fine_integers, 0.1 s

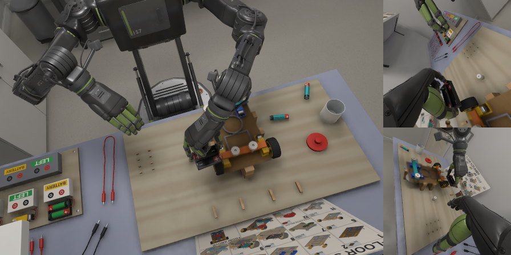R 491 -138 1059, 0 0 -100, 71 70 0, 96, tips 15 -12 123, 21 106 124, 4 106 125, -13 107 122, -28 104 102. L 651 61 1017, 33 5 -94, -8 100 3, 47, tips 15 -5 124, 15 -88 125, 6 -45 63, -10 -43 56, -22 -41 51. Base. Camera 930 26 1712, -46 2 -89, 26 96 -11
49114,-13752,105926,-12115,-28980,55,9600,1496,-1195,12293,2088,10599,12405,396,10613,12504,-1252,10699,12183,-2788,10446,10214,65105,6074,101651,-984,28035,594,4682,1496,-487,12438,1512,-8818,12543,646,-4519,6256,-991,-4302,5595,-2184,-4143,5132,0,0,0

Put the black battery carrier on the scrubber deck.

49077,-13783,105945,-12125,-28993,57,9600,1499,-1206,12289,2060,10621,12369,396,10632,12502,-1247,10695,12187,-2766,10402,10197,62289,11671,101709,-445,28274,725,3127,1614,-2336,12338,1671,-6957,12447,648,-4521,6248,-1004,-4243,5613,-2148,-4144,5136,-1,0,-2
